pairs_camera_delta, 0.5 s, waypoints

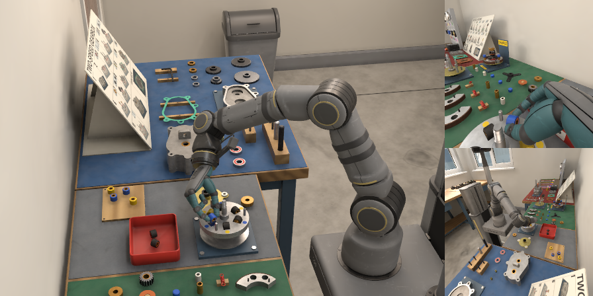R -25 151 1375, 44 90 -7, -79 35 -51, 6, tips 12 27 104, 13 52 105, 5 38 53. Base. Camera 979, -1 -83 -56

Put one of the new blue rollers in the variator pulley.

position x=+2 y=+8 z=+3 rotation rx=+0.4 ry=+0.2 rz=-0.2 grip=-6 thumb thumb_x=+1 thumb_y=+7 thumb_z=-2 index index_x=+1 index_y=-7 index_z=-2 middle middle_x=+0 middle_y=+0 middle_z=+0 | base forward=+0 left=+0 turn_left=+0.0
